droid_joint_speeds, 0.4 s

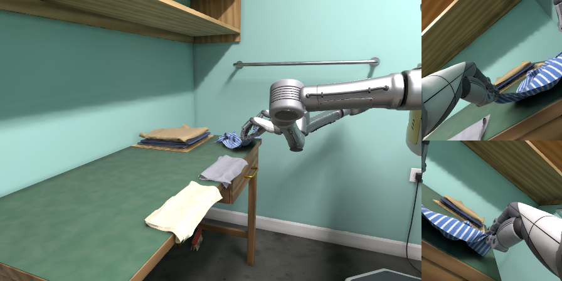R joints 46 61 -66 102 -28 -41 106, 753 -241 876, 70 11 -71, 70 10 71, 0, tips 17 39 134, 25 51 135, 5 52 136, -12 52 132. L joints 84 27 -107 100 1 -91 124, 727 -26 877, 70 6 -71, -71 -6 -70, 0, tips 17 -44 135, 26 -55 136, 7 -51 135, -11 -51 131. Torso joints 610. Base. Camera 275 1110 1171, 47 -85 -25, -88 -48 -1

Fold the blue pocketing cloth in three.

[-0.01, -0.02, 0.05, -0.11, -0.05, 0.13, 0.03, 1.00, 0.000, 0.000, 0.000, 0.000, 0.000, 0.000, 0.000, 0.000, 0.000, 0.000, 0.000, 0.000, 0.00, -0.05, 0.02, -0.09, 0.03, 0.01, -0.02, 1.00, 0.000, 0.000, 0.000, 0.000, 0.000, 0.000, 0.000, 0.000, 0.000, 0.000, 0.000, 0.000, 0.000, -0.018, 0.038, -0.030]
